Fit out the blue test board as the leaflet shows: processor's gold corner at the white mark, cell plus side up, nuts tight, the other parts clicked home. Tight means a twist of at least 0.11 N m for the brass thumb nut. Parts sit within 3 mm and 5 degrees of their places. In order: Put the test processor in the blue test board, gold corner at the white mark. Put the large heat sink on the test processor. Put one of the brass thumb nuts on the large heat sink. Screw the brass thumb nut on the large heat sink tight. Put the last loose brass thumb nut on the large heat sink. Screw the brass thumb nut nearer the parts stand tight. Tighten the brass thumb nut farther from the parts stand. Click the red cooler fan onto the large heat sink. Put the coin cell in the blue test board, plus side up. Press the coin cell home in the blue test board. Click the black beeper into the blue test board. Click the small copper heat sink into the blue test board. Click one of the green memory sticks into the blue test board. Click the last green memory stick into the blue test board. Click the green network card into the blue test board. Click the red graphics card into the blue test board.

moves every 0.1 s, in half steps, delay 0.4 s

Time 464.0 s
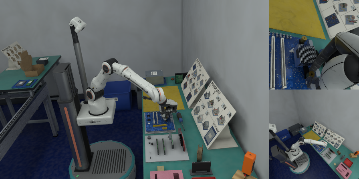C527 R536747615502600500557499582001t521550676i523583678m509562593r486558582l469559574e443654648

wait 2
R498498500500504500500
R496498501500512500500
R496496501498518500500
R498496500498518498500
R498498500500518498500
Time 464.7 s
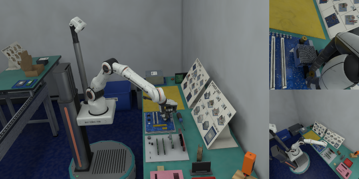C527 R536747615502600500557499582003t521550676i523583678m509564589r486561580l469560573e443654648

R498496500500520500500
R498496500500520500500t503508498i501492497
R498496502498518498500t503505499i500495498m500500501
R496496501498518498500i500495499m500499502r499500501l501499501
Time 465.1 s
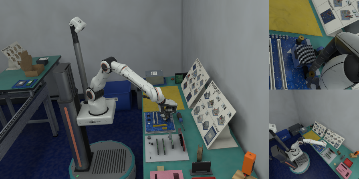C527 R536747615502600499566499575003t520550676i523583678m509564589r486561580l469560573e441652650

R497496503500520498500m500499503r499499502l501499502
R497498503500520500500t504507498i501493498
R497496503500518500500t504508498i501492498
R498496502500518500500t504509498m500500499r500501499l500500499
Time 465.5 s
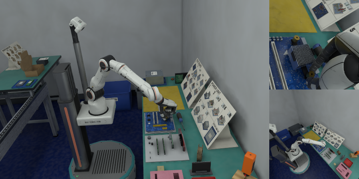C527 R536747615501600499576499565003t519549676i523583678m509564589r486561580l469560573e438649652

R498496502500520498500t504510497i501491497m500500498r500501498
R497496505498518498500t504512497i501490497m500501498l500501498
R497496503498518500500t505512497r500501498
R498496502500520500500
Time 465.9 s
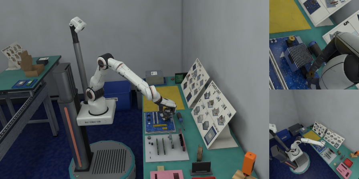C527 R536747615501600499585499553003t519549676i523583678m510563592r485560582l469559574e435646655

R498496502500520498500
R497496503498518498500
R497496503498518500500
R498496502500520500500
